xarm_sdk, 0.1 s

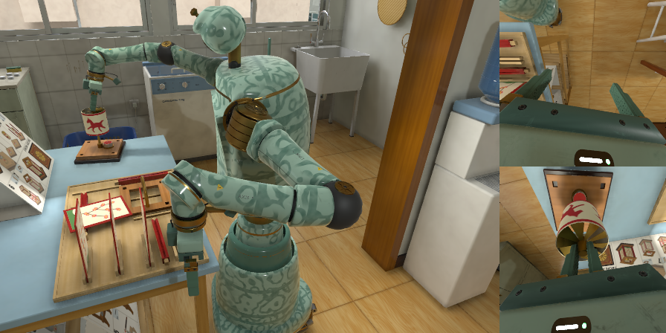R 657 -459 223, 26 7 -96, -28 96 0, 17. L 239 486 176, 1 -1 -100, 0 100 -1, 110. Base. Camera 208 1031 717, -14 -87 -48, -99 15 2
right.set_servo_cartesian([657.0, -458.7, 223.1, -179.8, 15.7, -164.0])
right.set_gripper_position(129)
left.set_servo_cartesian([239.2, 486.1, 175.7, -179.4, 0.4, 179.9])
left.set_gripper_position(850)
base.move(0.0, 0.0, 0.0)

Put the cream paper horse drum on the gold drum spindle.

right.set_servo_cartesian([657.4, -458.7, 221.0, -179.8, 15.7, -164.0])
right.set_gripper_position(0)
